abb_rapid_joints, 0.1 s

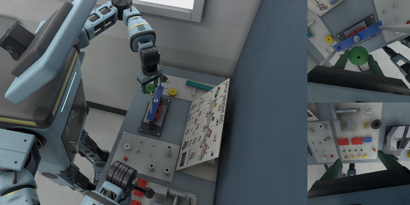R joints 83 62 -76 132 86 -95 68, 320 -260 255, 0 0 -100, 0 -100 0, 110. L joints 101 61 -104 126 85 -80 15, 346 268 217, 0 0 -100, -77 -64 0, 55. Torso joints 519. Base. Camera 432 -503 1182, -5 58 -81, 100 9 1
T_ROB_R: MoveAbsJ [82.8,62.3,-76.1,131.6,85.9,-95.3,68.4], vmax, fine, tool0;
T_ROB_R: g_MoveTo 110.0;
T_ROB_L: MoveAbsJ [101.2,60.9,-104.3,125.5,85.4,-80.3,14.6], vmax, fine, tool0;
T_ROB_L: g_MoveTo 55.2;
Set_torso [518.8];
Set_base [0.0,0.0,0.0];

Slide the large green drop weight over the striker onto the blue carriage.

T_ROB_R: MoveAbsJ [82.7,62.3,-76.2,131.7,85.9,-95.2,68.5], vmax, fine, tool0;
T_ROB_L: MoveAbsJ [101.0,56.4,-103.9,120.1,86.5,-79.8,13.5], vmax, fine, tool0;
T_ROB_L: g_MoveTo 44.4;
